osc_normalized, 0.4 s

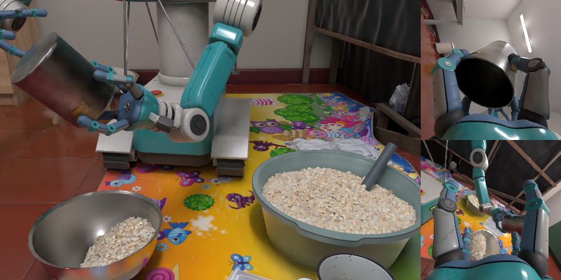R 462 -220 460, -12 99 -7, 97 10 -21, 126, tips 0 -73 123, 72 0 123, 0 72 123, -72 0 123. L 615 -40 369, 60 -65 47, 30 73 62, 91, tips 0 45 123, 54 0 123, 0 -59 123, -49 0 123. Camera 1148 227 520, -92 -11 -39, -12 99 0

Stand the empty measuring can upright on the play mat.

[0.000, 0.000, 0.000, 0.000, 0.000, 0.000, -1.00, 0.000, 0.000, 0.000, 0.000, 0.000, 0.000, 0.000, 0.000, 0.000, 0.000, 0.000, 0.000, -0.044, 0.026, -0.005, 0.212, -0.125, -0.089, -0.21, 0.000, 0.000, 0.000, 0.000, 0.000, 0.000, 0.000, 0.000, 0.000, 0.000, 0.000, 0.000]
